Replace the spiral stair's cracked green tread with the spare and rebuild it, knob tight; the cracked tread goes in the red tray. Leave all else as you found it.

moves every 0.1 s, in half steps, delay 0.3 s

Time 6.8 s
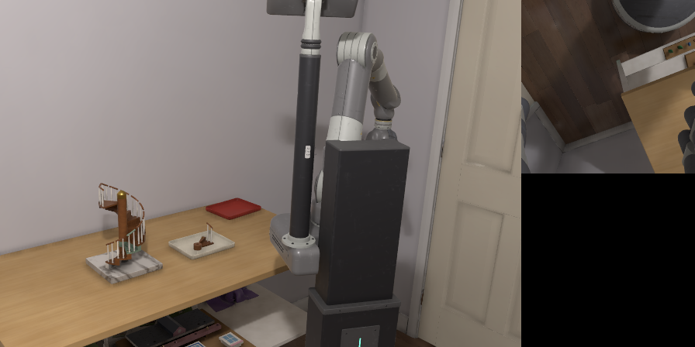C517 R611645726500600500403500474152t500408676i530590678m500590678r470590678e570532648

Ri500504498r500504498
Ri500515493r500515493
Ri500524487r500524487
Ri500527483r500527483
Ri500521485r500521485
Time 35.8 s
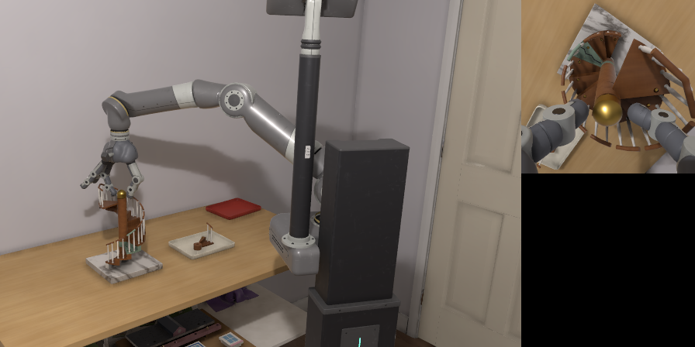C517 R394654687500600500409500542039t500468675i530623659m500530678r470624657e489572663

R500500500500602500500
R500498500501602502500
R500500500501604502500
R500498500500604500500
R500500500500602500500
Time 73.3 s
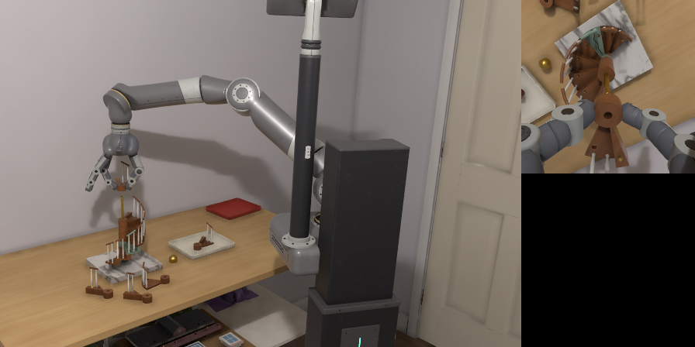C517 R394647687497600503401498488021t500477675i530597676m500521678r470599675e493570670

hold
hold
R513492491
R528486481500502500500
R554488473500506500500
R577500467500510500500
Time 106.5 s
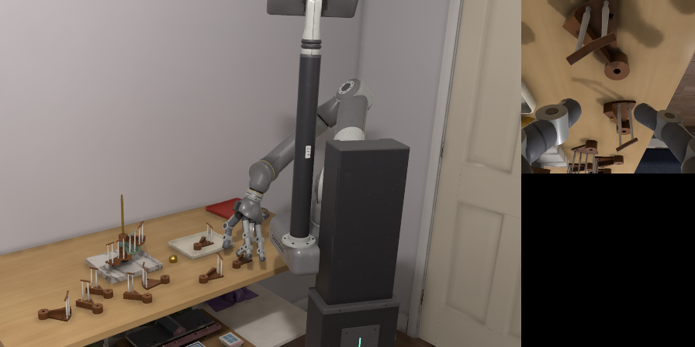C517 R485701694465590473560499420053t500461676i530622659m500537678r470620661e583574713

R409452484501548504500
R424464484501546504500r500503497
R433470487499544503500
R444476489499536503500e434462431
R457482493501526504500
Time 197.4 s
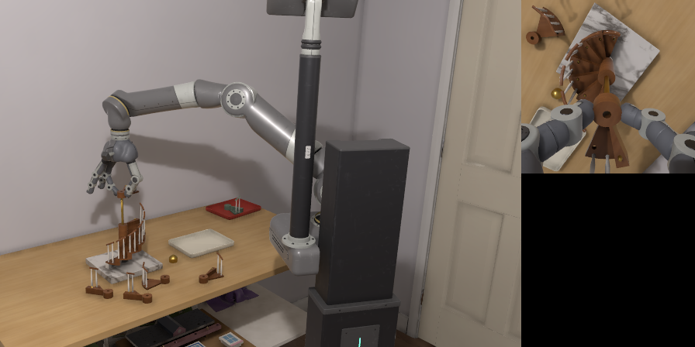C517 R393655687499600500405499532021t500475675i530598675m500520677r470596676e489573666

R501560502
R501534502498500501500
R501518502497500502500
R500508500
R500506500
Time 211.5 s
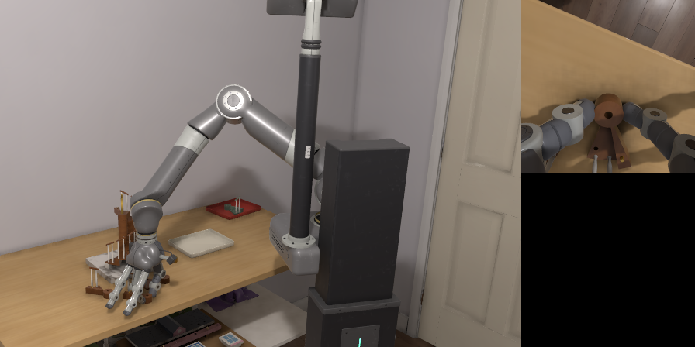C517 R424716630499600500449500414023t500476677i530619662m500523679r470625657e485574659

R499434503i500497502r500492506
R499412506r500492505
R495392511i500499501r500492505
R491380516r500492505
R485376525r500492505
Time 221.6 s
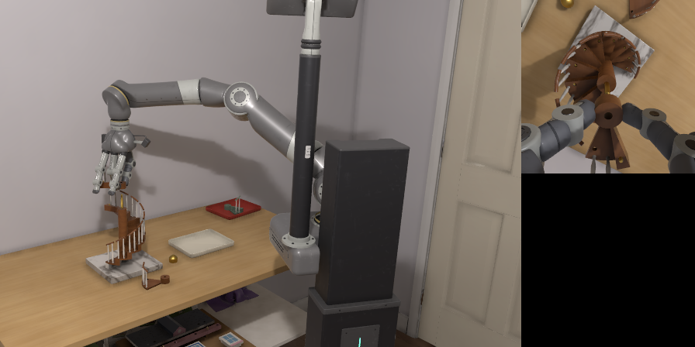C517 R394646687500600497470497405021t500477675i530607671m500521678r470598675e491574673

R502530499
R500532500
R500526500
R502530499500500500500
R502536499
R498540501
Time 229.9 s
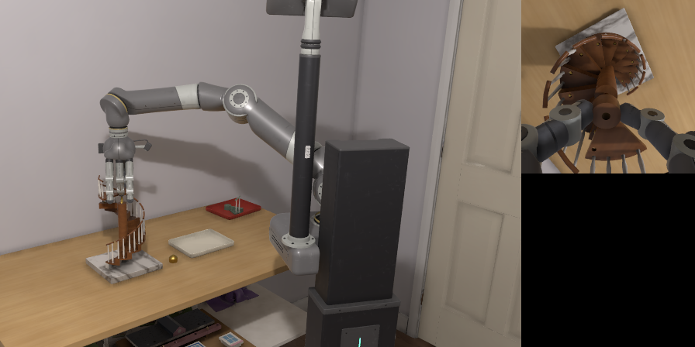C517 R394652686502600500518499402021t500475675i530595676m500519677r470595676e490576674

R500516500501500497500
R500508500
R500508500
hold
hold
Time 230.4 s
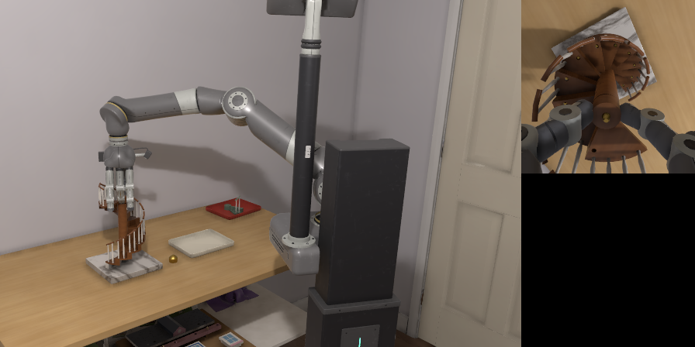C517 R394658686503600500518499402021t500475675i530595676m500519677r470595676e490578675

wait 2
Rt500514495m500477491
Rt500503499m500494498
Rt500499500m500501500
Rt500498500m500502500
Rt500497500m500503500
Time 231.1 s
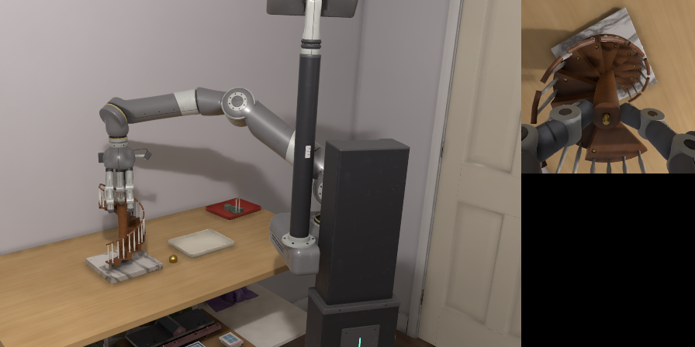C517 R394659686503600500518499402021t500475675i530595676m500519677r470595676e489579675

R500498500t500495500i500504498m500506500r500504498
R500482500t500486500i500516491m500515500r500516491
R506466501t500490500i500520488m500513500r500520489
R536464510500494500500t500494500i500516490r500519488e535466515
R569476521500488500500i500514490r500514489
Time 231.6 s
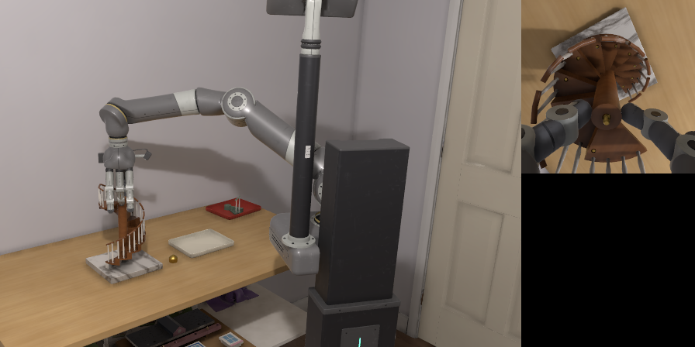C517 R394659686503600500518499402030t500471675i530595676m500524678r470596676e489579675

R591506530500478500500t500499501i500510492r500506495
R597540533500470500500i500508493r500507494
R593566531498460501500i500505496r500507494
R585578529498452501500r500505496
R576590526498450501500r500504496
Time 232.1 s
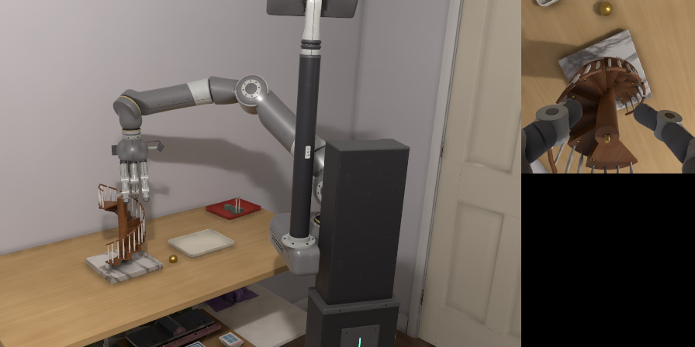C517 R407654691503600501528500404052t500461675i530620661m500536678r470617663e501568680

R563600522498454501500r500502498
R548600518498466501500
R534596511498476501500
R518578505499486503500
R508556504501492502500e494528523
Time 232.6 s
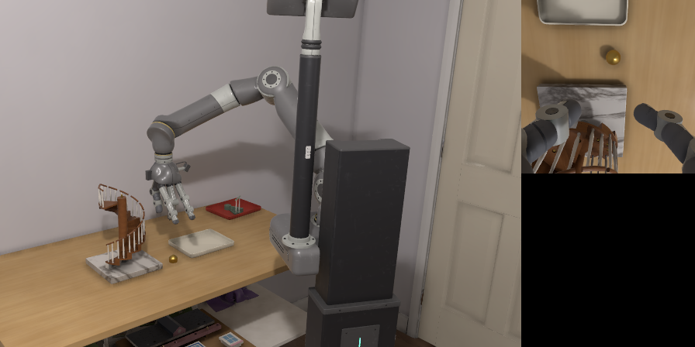C517 R429677698501600501565500424053t500461676i530625657m500537678r470624658e517564692

R504530502e496518515
Re498506504
hold
hold
R501512502t500504500m500497500
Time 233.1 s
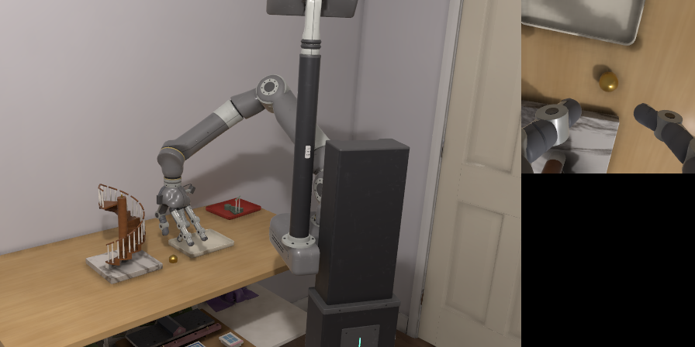C517 R434696700500600500575500434053t500461676i530625657m500537678r470624657e516572699

R500528500t500505500m500496500
R500546500499500498500t500505500m500496500
R500560500t500505500m500496501
R502568499498502501500t500505500m500496501
R502564499t500505500m500495500
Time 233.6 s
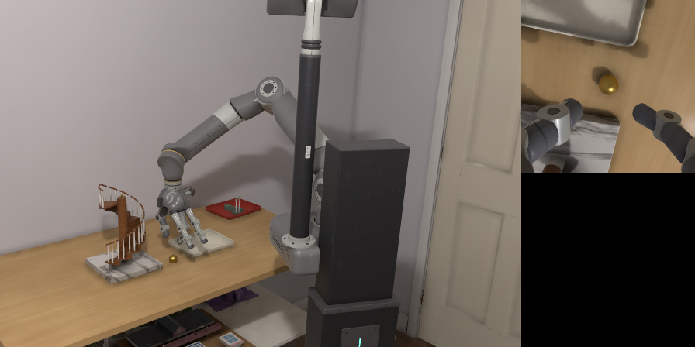C517 R434698700500600501575501434048t500463676i530625657m500535678r470624657e515573699

R502548499t500505500m500494500
R500530500t500505500m500494500
R500514500t500505500m500495500
Rt500505500m500494500
Rt500505500m500494500
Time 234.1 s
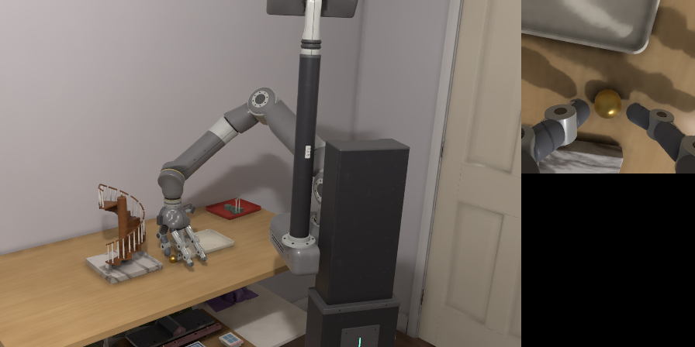C517 R434715700500600499575499433035t500470676i530625657m500528678r470624657e510582702

R500502500t500501500m500498500
Rt500509497i500497503m500486495r500497503
Rt500517493i500493506m500473488r500493506
Rt500524490i500493506m500464482r500493506
Rt500523490i500492506r500492506
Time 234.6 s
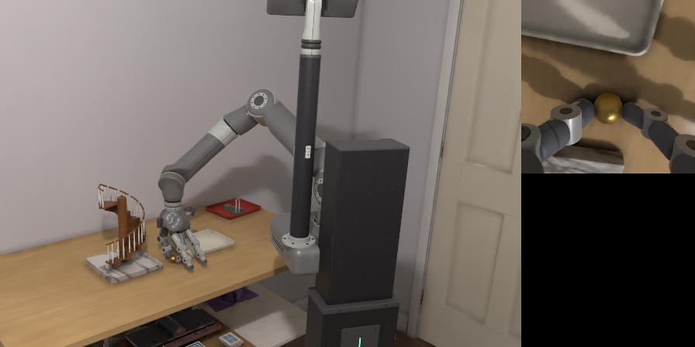C517 R434716700500600500574500433026t500474676i530625657m500524679r470624657e509583702

Ri500492506m500465483r500492506
R500498500t500523491i500492506r500492506
R500484500i500492505r500492505
R500464500i500492505r500492505
R499438498500502500500i500493504r500493504
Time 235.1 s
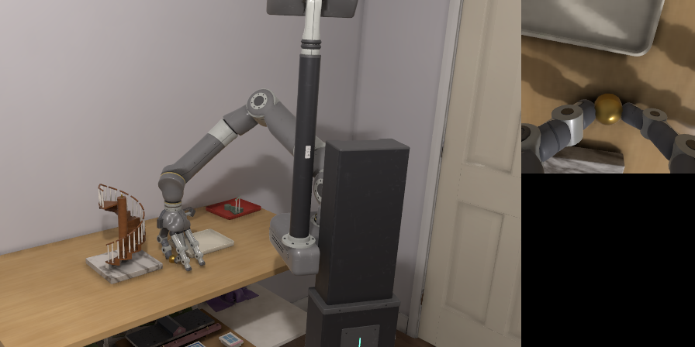C517 R434717700500600500575500433022t500476675i530614666m500522678r470613666e509583702

R496416498500506500500i500492504r500493504
R492398498499510498500
R485386496499512498500i500494503r500495503
R477382494500516500500i500494503r500496502
R469382490500520500500
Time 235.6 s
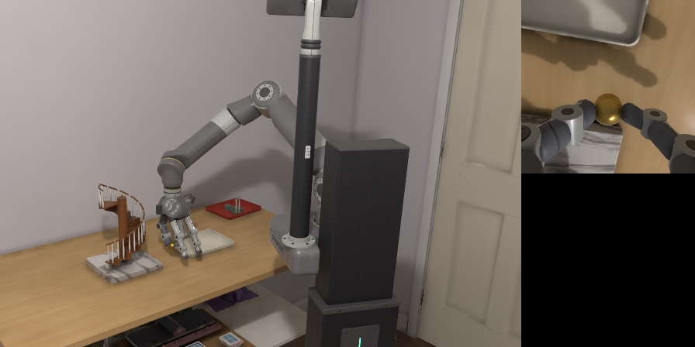C517 R433701700500600500572500431022t500476675i530601673m500522678r470602673e513576700

R461386485499524498500
R451390485501526497500
R440398483501524497500r500499500
R432404478500522500500
R422414473500520500500r500498500
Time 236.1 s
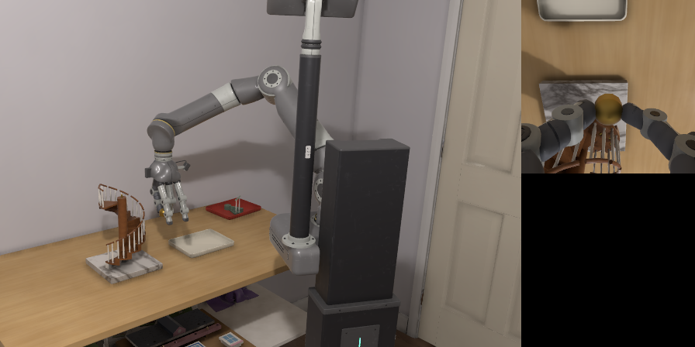C517 R425669697500600499558500419022t500476675i530595676m500522678r470597676e517563691

R416428472500516500500
R413452472500510500500
R424476477502506499500
R447502483503504501500
R469518490501502502500
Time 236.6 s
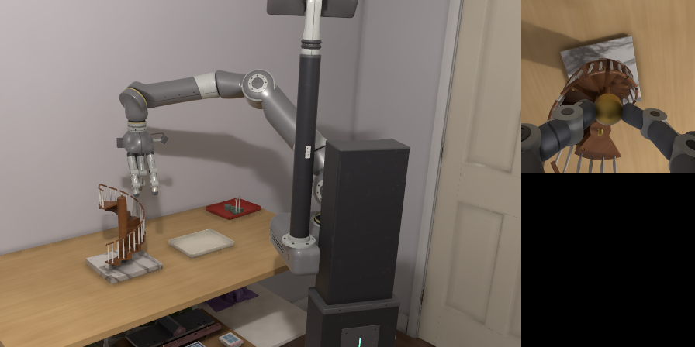C517 R404645690500600499542499409022t500476675i530595676m500522678r470595676e504565680

R487514499
hold
R502500499
hold
R501500502
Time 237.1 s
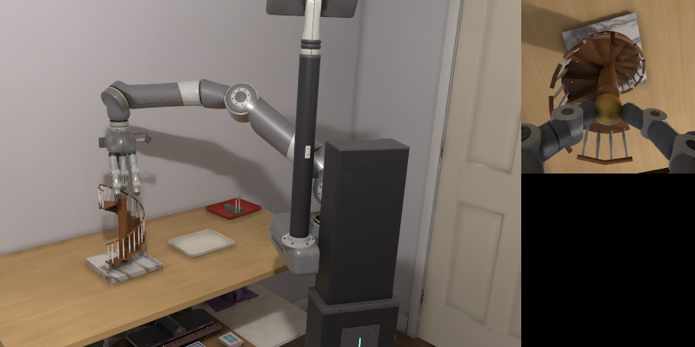C517 R394646687500600499540499408022t500476675i530595676m500522678r470595676e491575675

R500506500
R500514500
R500518500501500502500
R500518500
R502516499
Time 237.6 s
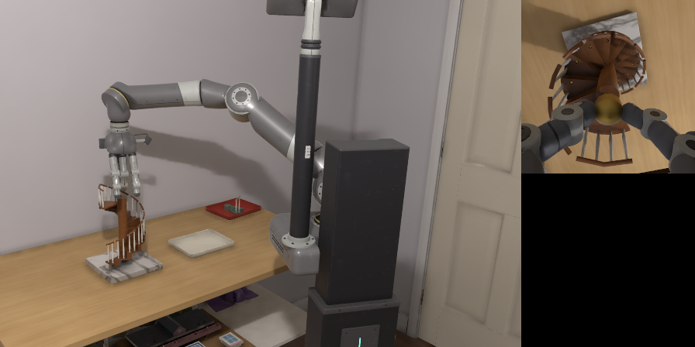C517 R394647687500600499540499408022t500476675i530595676m500522678r470595676e492575675

R502514499
R501514502
R501512502
R500508500
R502502499
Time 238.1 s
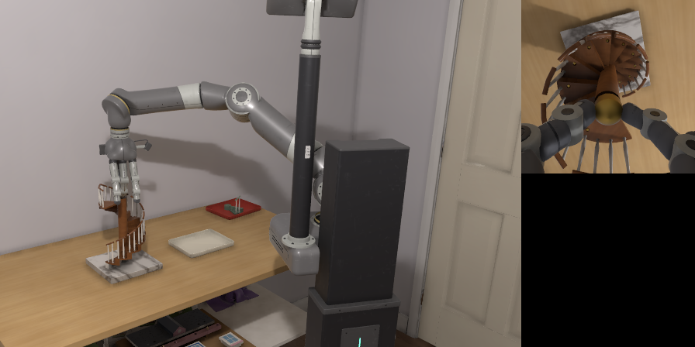C517 R394652687499600500540500408022t500476675i530595676m500522678r470595676e492575676

hold
hold
R502502499500544500500e495490482
R503502501500588500500e488480457
R502502499502602499500
R502502499500602500500
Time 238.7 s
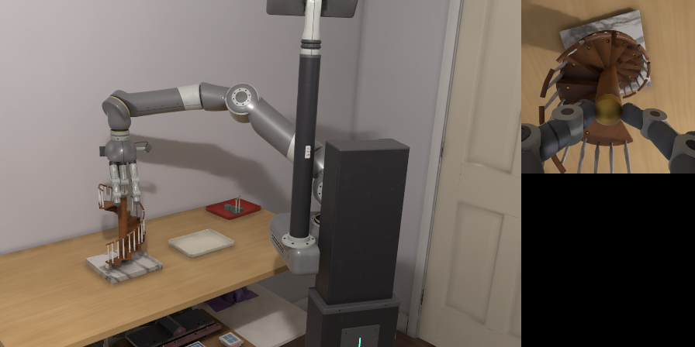C517 R394653687499600500536500407022t500476675i530595676m500522678r470595676e492576676

R503502501500600500500
R503502501500600500500
R502502499500600500500
R502502499500600500500
R502502499499600498500
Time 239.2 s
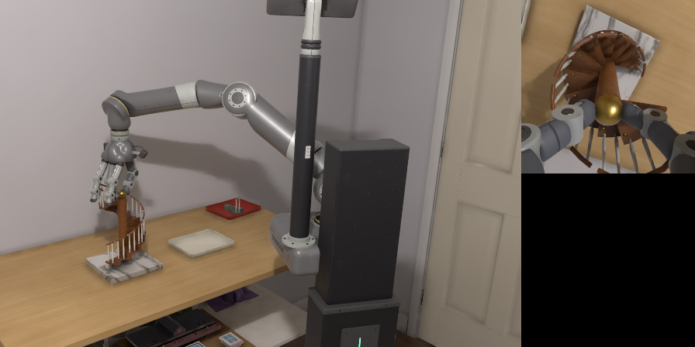C517 R394653687500600500445500417022t500476675i530595676m500522678r470595676e490573669

R502502499499600498500
R502502499500600500500
R502502499500602500500
R502502499500602500500
R502502499500604500500
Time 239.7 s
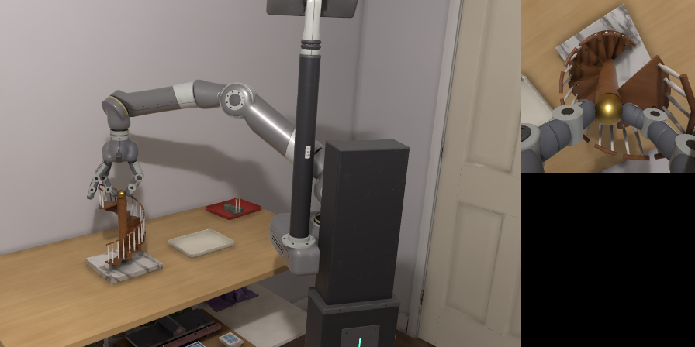C517 R394653687500600500400500497022t500476675i530595676m500522678r470595676e489572665

R502502499500604500500
R502502499500604500500
R502502499499604498500
R502502499499604498500
R502502499500602500500
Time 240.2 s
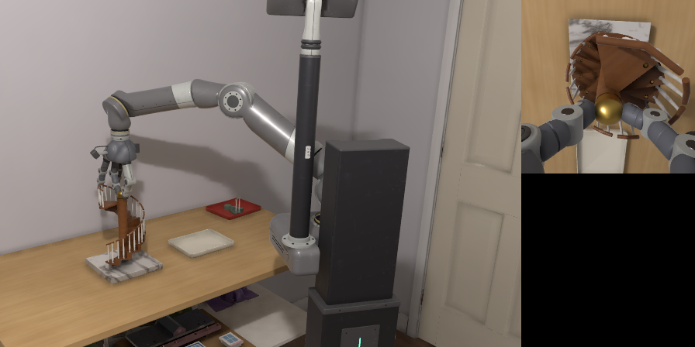C517 R394654687500600500443500582022t500476675i530595676m500522678r470595676e488571660

R502502499500602500500
R502502499500604500500
R500502500500604500500
R502502499500604500500
R502502499500604500500
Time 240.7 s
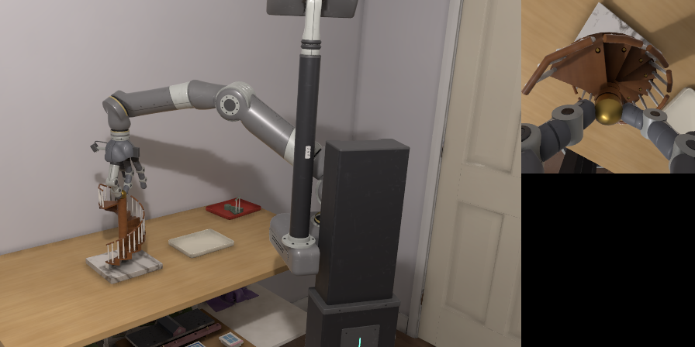C517 R394654687500600500538500593022t500476675i530595676m500522678r470595676e487571655

R500502500500604500500
R500502500500602500500
R502502499500602500500
R503502501500588500500
R503502501500546500500
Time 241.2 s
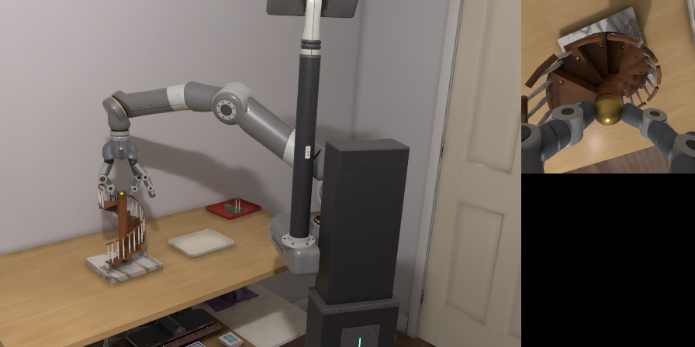C517 R394654687500600500598500518022t500476675i530595676m500522678r470595676e485572650

R503502501500512500500
hold
hold
Rt500514495m500478492
Rt500502499m500496499
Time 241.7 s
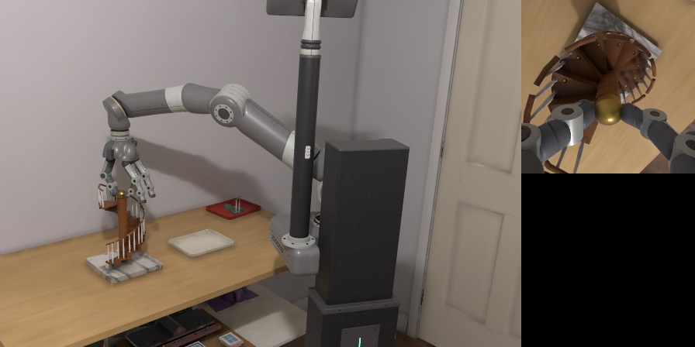C517 R394654687500600500595500468023t500476675i530595676m500522678r470595676e484573646

R502504499t500499500m500501500
Rt500498500m500502500
Rt500497500m500503500
R500500500500492500500t500495500i500505497m500506500r500505498
R501498502500456500500t500494500i500517491m500506500r500515492
R501496502500416500500t500496500i500517491r500517491
R501496502500398500500i500516490r500516490
R500498500500396500500i500512491r500514490
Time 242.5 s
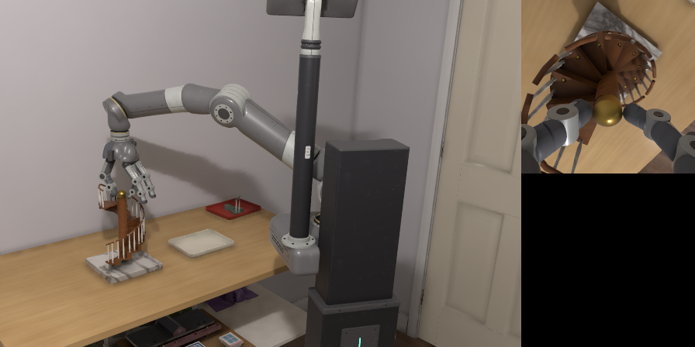C517 R394654686500600500597500475033t500471676i530597675m500527678r470598675e484573646

R500500500500398500500i500511491r500512491
R500500500500398500500i500508493r500509493
R500500500499396498500i500505495
R500500500497396499500
R500500500498398501500i500502499
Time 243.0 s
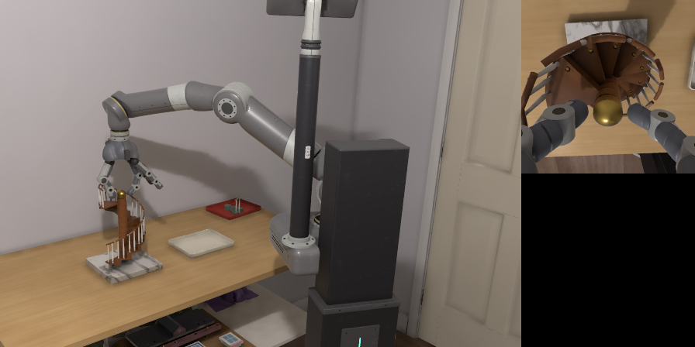C517 R394654687500600500576500565039t500468676i530621660m500530678r470622659e485572651

R503500501500398500500
R502498499500398500500
R500500500500396500500
R501500502500396500500
R502498499500398500500
